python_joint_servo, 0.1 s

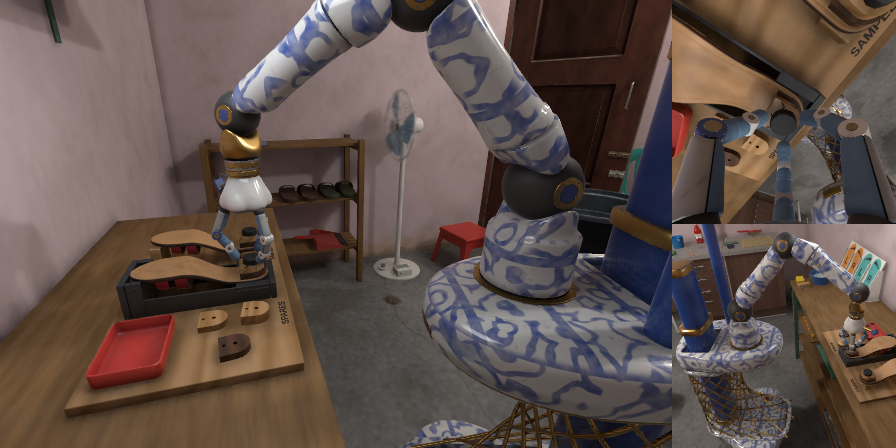R joints -14 34 -29 94 19 56 141, 549 -54 94, 0 0 -100, -95 -31 -1, 42, tips 0 -29 146, 25 15 146, -25 14 146. Torso joints 478. Base. Camera 365 540 375, 3 -94 -35, -100 -3 -1
arm.servo_j([-0.249, 0.601, -0.500, 1.647, 0.339, 0.976, 2.458])
arm.gripper.move(0.042)
arm.move_thumb(0.000, -0.029, 0.146)
arm.move_index(0.025, 0.015, 0.146)
arm.move_middle(-0.025, 0.014, 0.146)
torso.move(0.478)
base.move(0.000, 0.000, 0.000)

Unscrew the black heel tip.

arm.servo_j([-0.335, 0.636, -0.623, 1.650, 0.430, 0.990, 2.854])
arm.gripper.move(0.034)
arm.move_thumb(0.000, -0.025, 0.147)
arm.move_index(0.019, 0.011, 0.146)
arm.move_middle(-0.021, 0.012, 0.147)
